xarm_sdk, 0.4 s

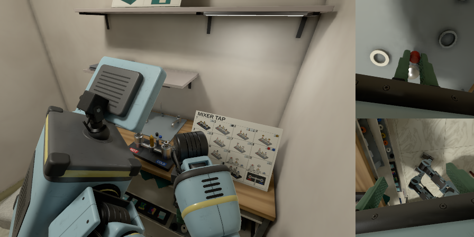R 299 -301 218, 0 0 -100, -77 -63 0, 110. L 478 540 48, 0 0 -100, 89 45 0, 18. Base. Camera 99 -544 687, 48 72 -51, 83 -55 1
right.set_servo_cartesian([299.2, -301.4, 217.9, 179.9, 0.0, -50.8])
right.set_gripper_position(850)
left.set_servo_cartesian([477.9, 539.7, 47.5, 179.9, 0.0, 117.1])
left.set_gripper_position(140)
base.move(0.0, 0.0, 0.0)

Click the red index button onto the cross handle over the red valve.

right.set_servo_cartesian([299.0, -301.4, 217.8, 179.9, 0.0, -50.8])
left.set_servo_cartesian([475.3, 534.6, 52.4, 180.0, 0.0, 117.1])
left.set_gripper_position(62)
